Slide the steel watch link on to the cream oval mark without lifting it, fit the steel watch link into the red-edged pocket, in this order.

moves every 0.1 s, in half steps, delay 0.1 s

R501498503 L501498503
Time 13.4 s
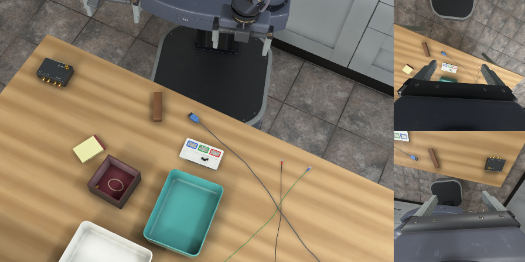C562 R456782481500600500401500516110e447709558 L535779456500600500599500484110e585710515

B503503506
B512510520
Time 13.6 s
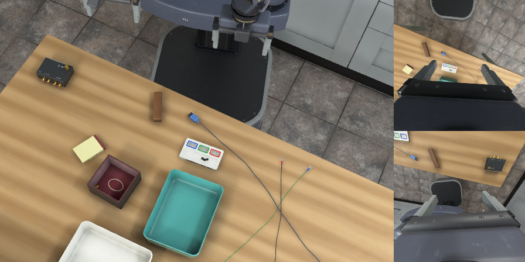C562 R456782481500600500401500516110e447709557 L536778456500600500599500484110e586710515

B522518537
B530525551
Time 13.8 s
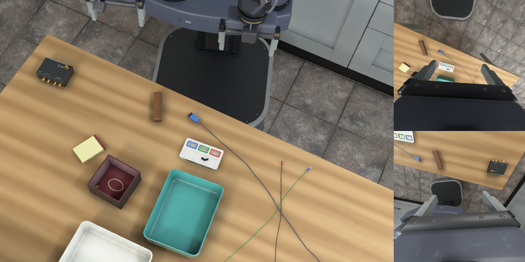C562 R464782472501600500401501510110e451709547 L544778451500600500599500490110e592710513

B534529558
L502500501 B534529558
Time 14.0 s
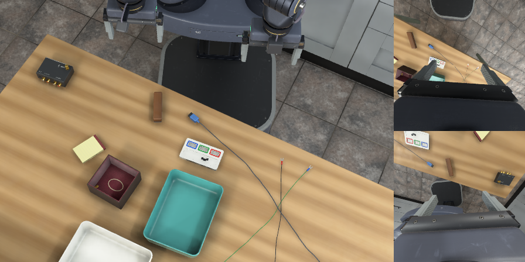C562 R478782458500600500400500501110e458709532 L560779444500600500600500499110e601710510

B528524549
R498498506 B520517535
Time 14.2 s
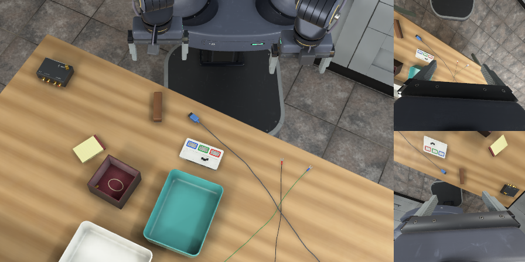C562 R492782446500600501400500493110e465709519 L575779439500600501600500507110e610710509

B510509518
hold
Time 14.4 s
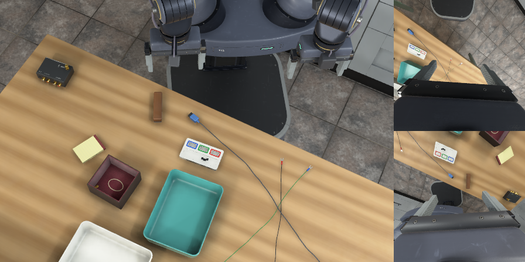C562 R498782443500600500400500490110e468709515 L581779438500600500600500510110e614710509

hold
hold
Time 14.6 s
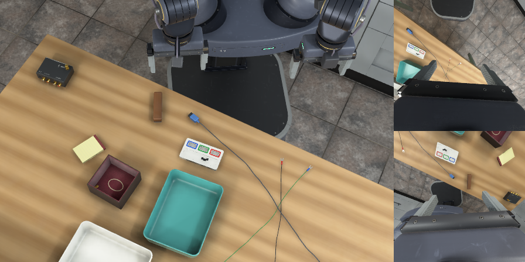C562 R497782444500600500400500490110e468709515 L580778439500600500600500510110e614710509

hold
hold
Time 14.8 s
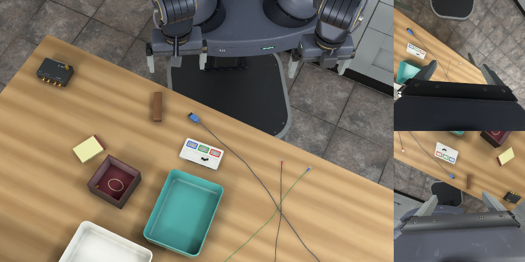C562 R497782443500600500400500490110e468709515 L580779438500600500600500510110e613710509

hold
hold
R500500500500500500460 L497500501500498500460
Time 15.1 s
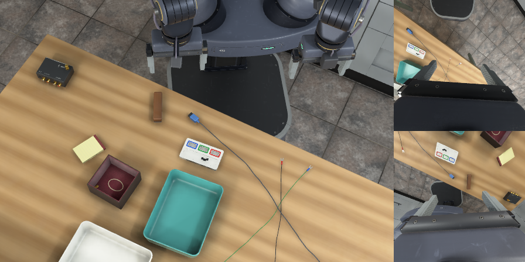C562 R497782443500600500400500490110e468709515 L580779438500600500600500510110e613710509

R497502497500502500460 L494502500501496503460
R490510487500504500460 L478508495501492507460
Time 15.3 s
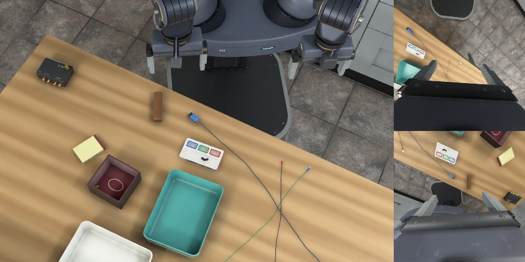C562 R497782442500600500400500491103e468709514 L579779438499600501599501511105e613710508

R482518475500508500460 L461514491504484510460
R470528458500514500460 L435524485508472518460
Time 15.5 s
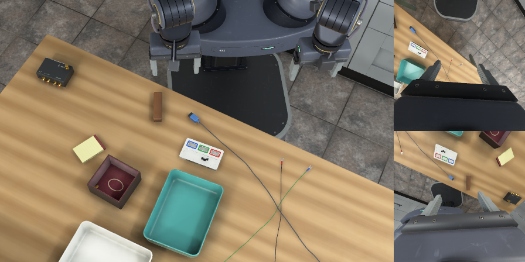C562 R495785440500600500400500494075e469710512 L575781437495600502598504517076e612711506

R462538444500518500460 L414532478511464526460
R453548434499522502460 L396536473514458529500
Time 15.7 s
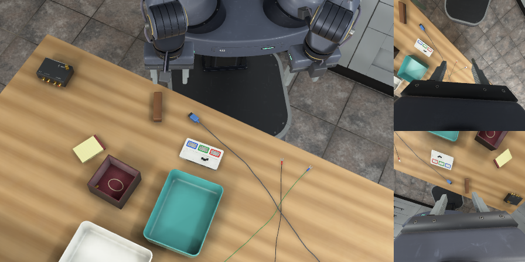C562 R491789433501600501400500500046e470710506 L566784435486599505594512530047e609712501

R448554425497524501460 L385540471515452532500
R445554422498526499468 L381542469514450534500
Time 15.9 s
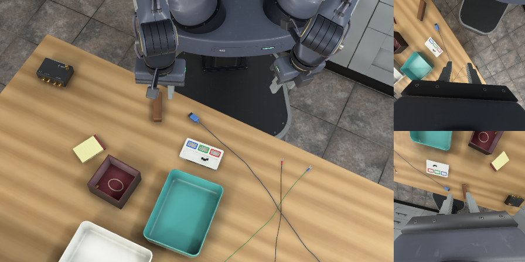C562 R485795425500600501400500510018e471712498 L553789431474596507586520547036e605715494

R446554420498526499500 L380542467514448536500
R447554423499524502500 L382540466514450536500
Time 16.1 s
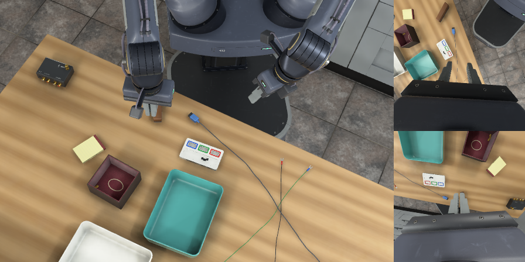C562 R479801416501600501402501520000e471716489 L540794428460592506572527564036e602718489

R445554422499524502500 L382540466514450536500
R449552423497524501500 L383538464512450535500
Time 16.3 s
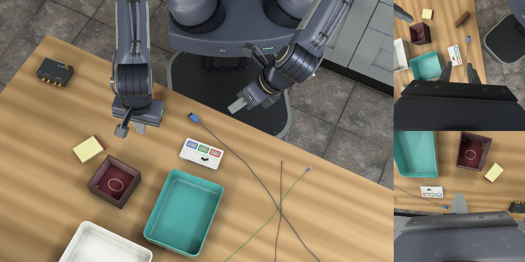C562 R472807407500600501404500529000e471721480 L527798423448585503554531578036e598721484

R450552426497522501500 L386536463512450535500
R454552432498520499500 L386538463514450536500
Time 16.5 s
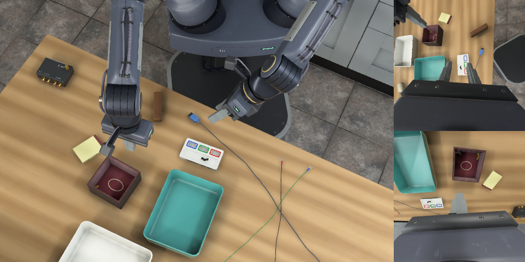C562 R466813399500600501407500537000e471727472 L514803419437578496534532588036e594725479

R458550438498518499500 L386538463514448534500
R464546445499514502500 L390538462514448534500
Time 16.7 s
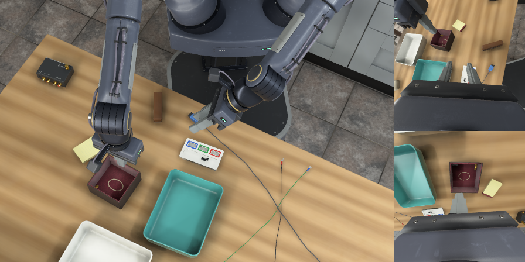C562 R461819392501600501410500543000e470734465 L501807415430570488513529595036e589729474

R469540453499512502500 L390538462514448536500
R479530466497508501500 L401540458512448535500
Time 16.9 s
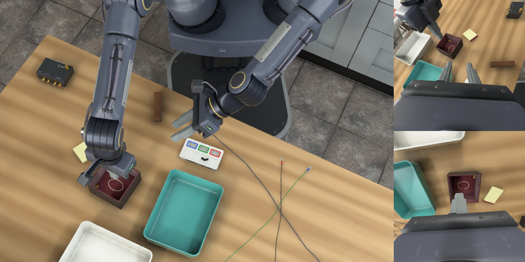C562 R458824386500600501412500547000e470741459 L489812410425562478490523597036e584736469

R487518480498506499500 L412542462512450535500
R494508489 L432542466513452533500
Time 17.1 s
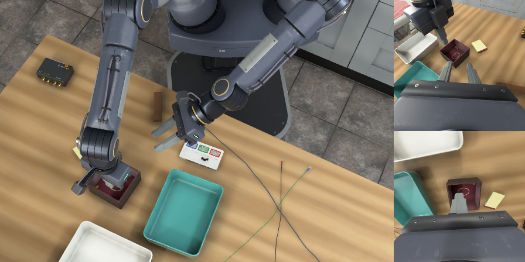C562 R456827383500600500413500550000e469744457 L478817406423554466470516594036e580745463

L452540470512456529500
R502498501499500502500 L469534475508466523500
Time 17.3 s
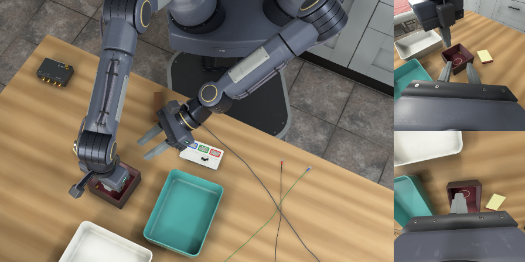C562 R455827383501600500413500550000e469745456 L473822403424548456453507588036e581757457

R501498503 L483522482504476517500
L493510491502486512500
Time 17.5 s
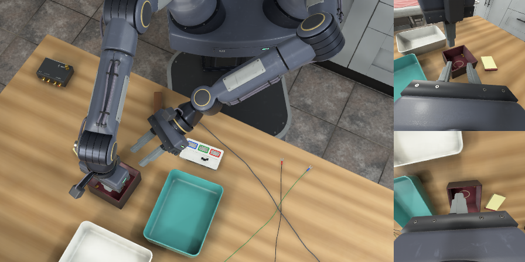C562 R456827382500600500413500550000e469745456 L470825401425544450445502584036e582767453

L499502497500494506500
L502498501499498502500
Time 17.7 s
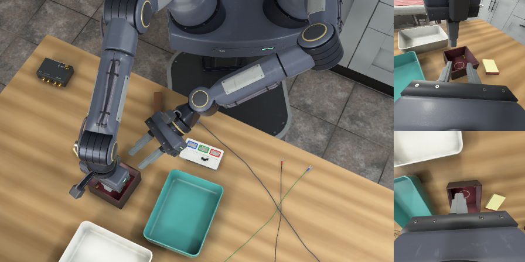C562 R455827383500600500413500550000e469745456 L470826400426543448443500582036e583770452

L501498503
hold
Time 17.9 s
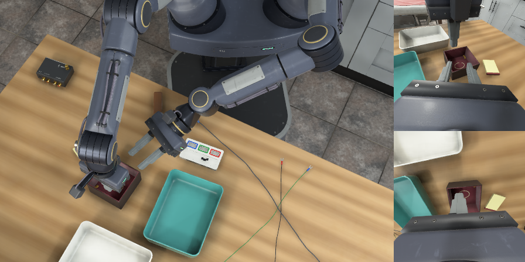C562 R455827383500600500413500550000e469745456 L470826400426543448443500582036e583770452

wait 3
R503496503 L503496503
hold
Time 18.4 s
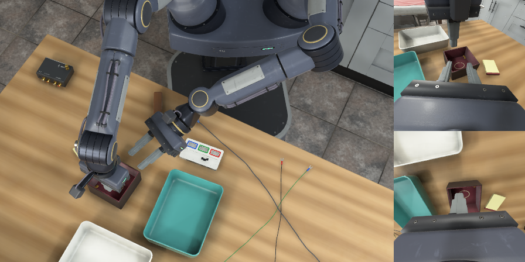C562 R456827383500600500413500550000e469745457 L470825400426543448443500582036e583770452

R503496503
hold
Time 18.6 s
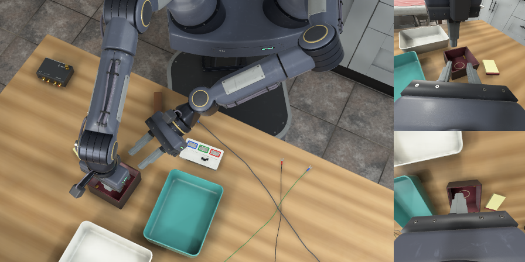C562 R456827383500600500413500550000e469745457 L470825400426543448443500582036e583770452

hold
R504502500 L500502500
R510510497 L496506494
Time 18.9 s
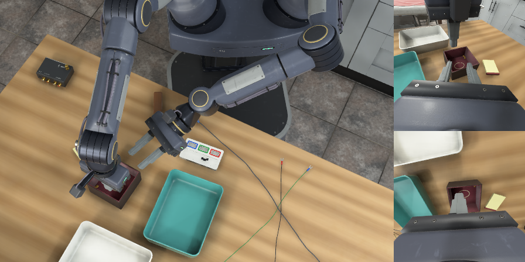C562 R456827383500600500413500550000e470745456 L470826400426543448443500582036e583770452

R515524495 L490514487500498500500
R517536494 L485520483
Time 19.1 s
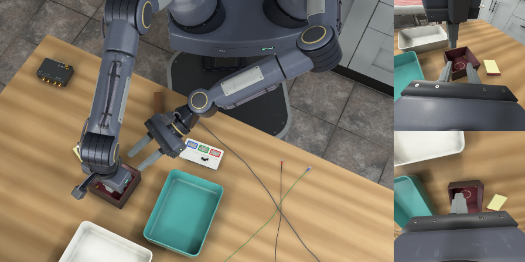C562 R457830382500600500413500550000e470746455 L469827398426543448442500582036e581772452

R514542497 L489522489
R507544499 L495516496
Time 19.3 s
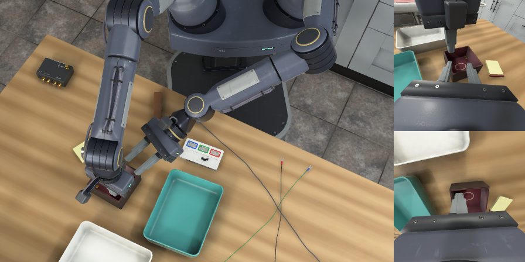C562 R459835381500600500413500550000e471749454 L467830397426543448442500582036e579774452

R504544501 L498510499
R502542501 L500506500
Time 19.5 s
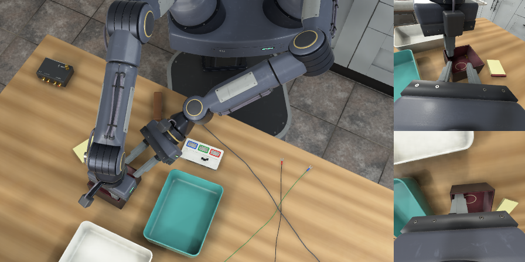C562 R459840381500600500413500550000e471751453 L467831396426543447442500581036e578776452

R501532503 L499508502
R499520502 L500512500
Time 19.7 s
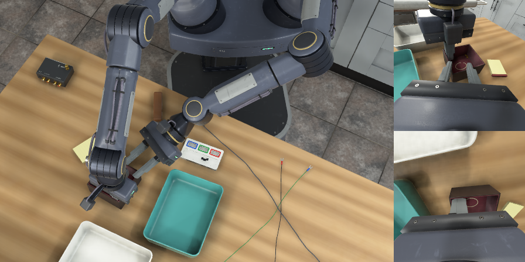C562 R459845381500600500413500550000e471753452 L467832396426542448442500582036e578777452

R501514503
R502514501 L502510501
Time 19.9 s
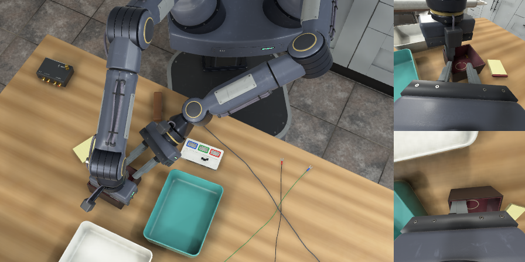C562 R459846381500600500413500550000e470754451 L466832396426542447442500582036e578778452

R502508501
hold
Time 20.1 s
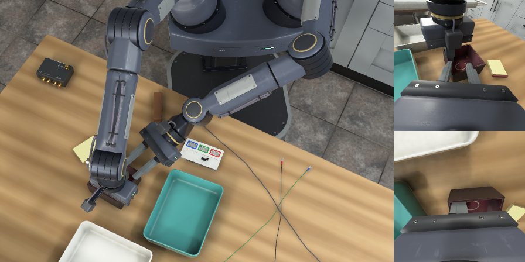C562 R459846381500600500413500550000e470754451 L466832396426542447442500582036e578778452

hold
R500508504
R499508508
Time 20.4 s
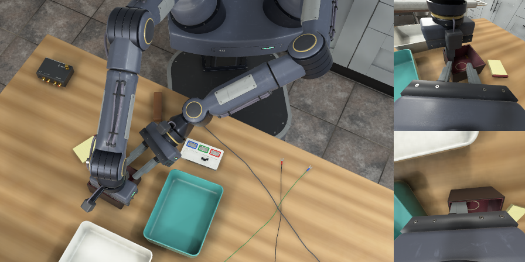C562 R459846381500600500413500550000e470754451 L466832396426541447442500582036e578778452

R499508513
R499508519
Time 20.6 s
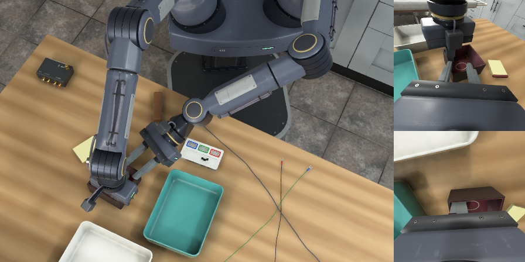C562 R459846381500600499413500550000e470753452 L466832396426541447442500581036e578778452

R497508523
R497508523
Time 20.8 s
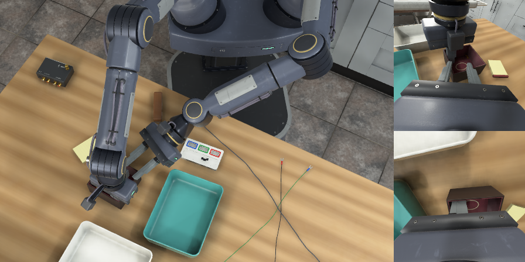C562 R459846383500600499413500550000e470752453 L466832396426541447442500581036e578778452

R497508523
R497508523
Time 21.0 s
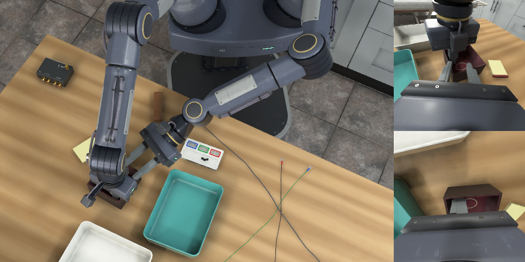C562 R458846384500600499413500550000e469750453 L466832396426541447442500581036e578778452

R497508523
R495508522
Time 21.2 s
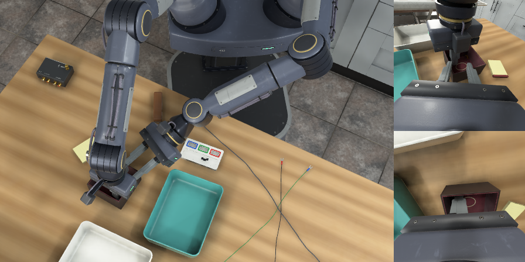C562 R458846386500600499413500550000e469749454 L466832396426541447442500581036e578778452

R497508523
R497508523
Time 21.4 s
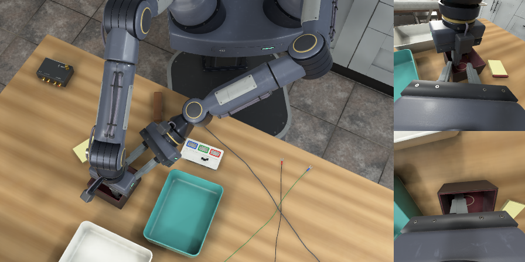C562 R458846387500600499413500550000e469748455 L466832396426541447442500581036e578778452

R497508523
R497508523
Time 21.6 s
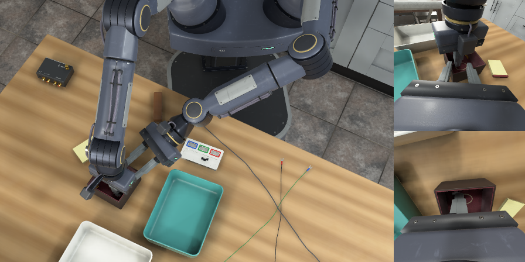C562 R457846389500600499413500550000e468747456 L466832396426541447442500582036e578778452

R497508523
R497508523
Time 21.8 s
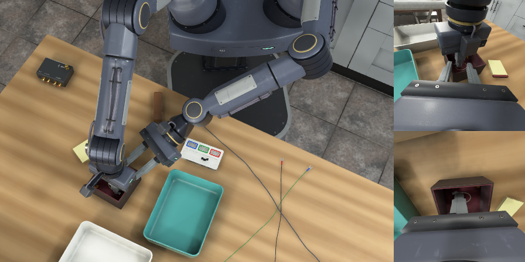C562 R457846390500600499413500550000e468745457 L466832396426541447442500582036e578778452

R497508523
R497508523
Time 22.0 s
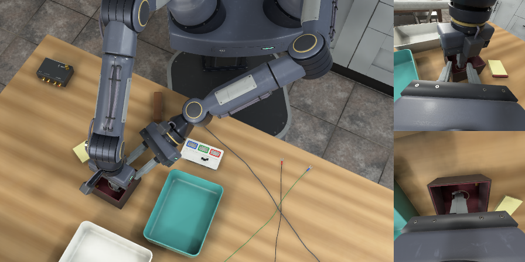C562 R457846392500600499413500550000e468744458 L466832396426541447442500582036e578778452

R497508523
R496508520
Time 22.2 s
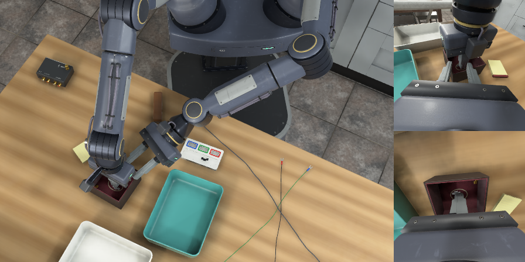C562 R457846394500600499413500550000e467743459 L466832396426541447442500582036e578778452

R498508516
hold
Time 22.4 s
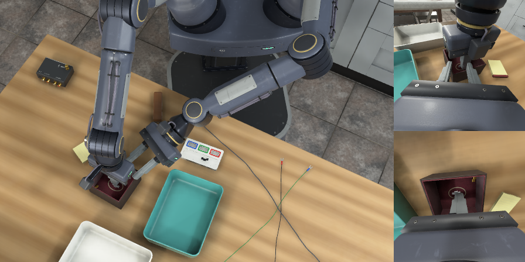C562 R456846395500600499413500550000e467743459 L466832396426541447442500582036e578778452

hold
hold
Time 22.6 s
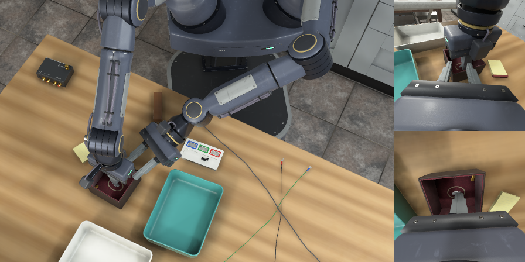C562 R456846395500600499413500550000e467743459 L466832396426541447442500582036e578778452

R500500504 L502506505
R500494504503500499531 L506502507
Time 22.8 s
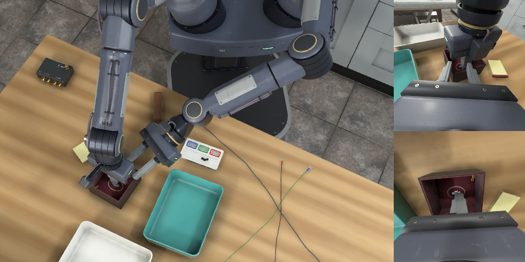C562 R456846395500600499413500550000e467743459 L466832396426541447442500582036e578778452

R502490501 L514486512
R503486499 L527468519
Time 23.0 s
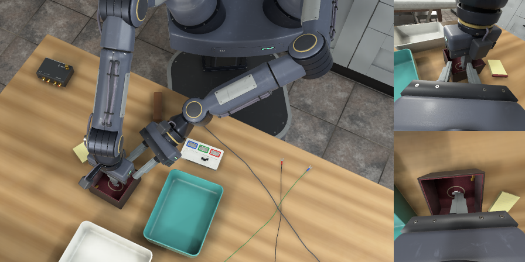C562 R456846395500600500413500550000e467743459 L467832397426542448442500582036e580776452

R505486493 L546452531500500500500
R503486486 L562446544e569446504
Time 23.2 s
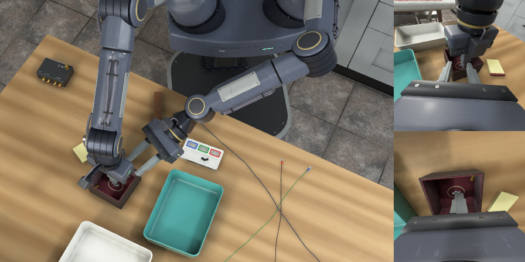C562 R456844394500600500413500550018e467742459 L472826400426542448442500582036e585772452

R505490487 L565450548
R503496493 L558458543
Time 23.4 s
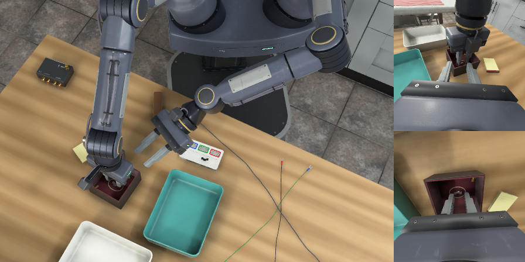C562 R456843393500600500413500550031e468743459 L478822404426542447442500581036e593766453

R501498496 L540472529
L519486516
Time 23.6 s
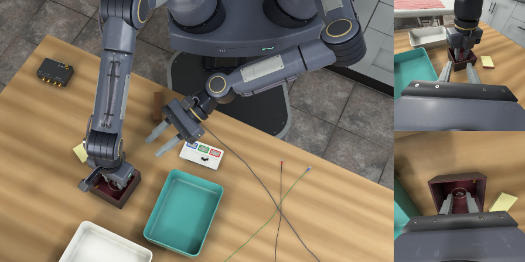C562 R457843392500600500413500550031e468744458 L484818408426542447442500582036e599763454

L508494507
hold
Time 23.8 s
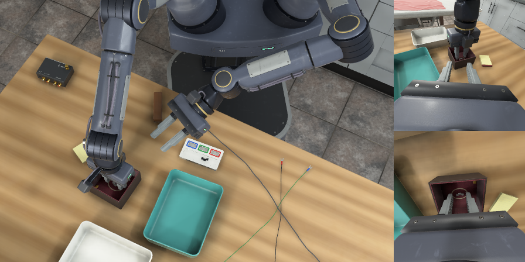C562 R457843392500600500413500550031e468744458 L485817409426542448442500582036e599762454

hold
hold
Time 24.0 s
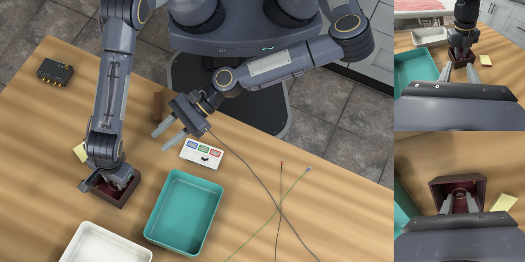C562 R457843392500600500413500550031e468744458 L485817409426542448442500582036e599762454

R501502503
R501506503
R500508504
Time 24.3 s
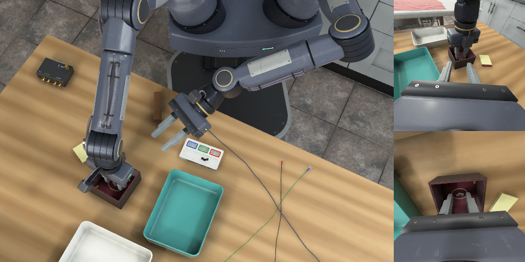C562 R457844392500600500413500550031e468744458 L485817409426542448442500582036e599762454

R500508504499500502500
R501510503
